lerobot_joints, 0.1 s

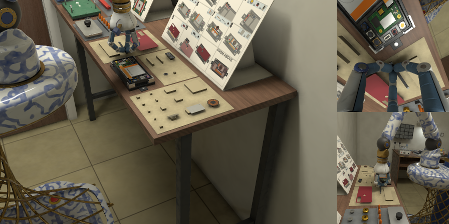R joints -19 35 3 118 -4 27 -90, 434 148 819, 1 0 -100, -43 90 -1, 4, tips 0 -10 133, 9 5 133, -8 5 133. Torso joints 526. Base. Camera 36 -980 1436, 36 72 -60, 89 -45 -2
{"j1.pos": -19.4, "j2.pos": 34.8, "j3.pos": 2.8, "j4.pos": 118.2, "j5.pos": -4.3, "j6.pos": 26.9, "j7.pos": -90.2, "grip.pos": 3, "thumb_x.pos": 0.0, "thumb_y.pos": -9.6, "thumb_z.pos": 132.7, "index_x.pos": 9.1, "index_y.pos": 5.1, "index_z.pos": 133.4, "middle_x.pos": -8.5, "middle_y.pos": 4.7, "middle_z.pos": 132.9, "t1.pos": 525.8, "forward.pos": 0.0, "left.pos": 0.0, "turn_left.pos": 0.0}

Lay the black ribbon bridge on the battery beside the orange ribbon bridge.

{"j1.pos": -18.7, "j2.pos": 33.5, "j3.pos": 3.1, "j4.pos": 118.6, "j5.pos": -4.3, "j6.pos": 27.7, "j7.pos": -90.8, "grip.pos": 0, "thumb_x.pos": 0.0, "thumb_y.pos": -9.0, "thumb_z.pos": 132.4, "index_x.pos": 6.0, "index_y.pos": 3.2, "index_z.pos": 131.7, "middle_x.pos": -5.7, "middle_y.pos": 5.6, "middle_z.pos": 131.8, "t1.pos": 525.8, "forward.pos": 0.0, "left.pos": -0.1, "turn_left.pos": 0.0}
